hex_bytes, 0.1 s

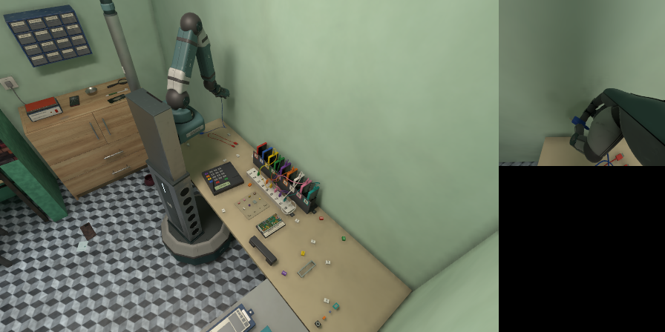R -178 955 1530, -33 80 50, 94 21 28, 0, tips 20 36 106, 18 58 107, 6 45 62. Base. Camera 1249, 1 73 69, 100 -1 0

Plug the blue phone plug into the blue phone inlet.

8A477A7838277DE7D0FFF800800800800800800800800800800800800
